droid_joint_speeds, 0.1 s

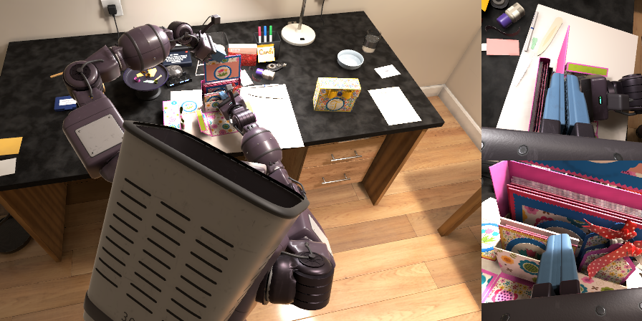R joints 106 -1 -40 56 -148 21 -18, 807 373 826, 48 86 -16, 85 -41 33, 0. L joints -9 115 60 90 -51 46 -31, 814 393 1008, 57 -52 -64, -67 -74 0, 1. Torso joints 26. Camera -81 -234 1843, 52 30 -80, 54 -84 4

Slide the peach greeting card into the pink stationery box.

[0.00, 0.00, 0.00, 0.00, 0.00, -0.01, 0.00, 1.00, -0.06, 0.05, -0.02, -0.14, 0.18, 0.02, -0.16, 1.00, 0.000]
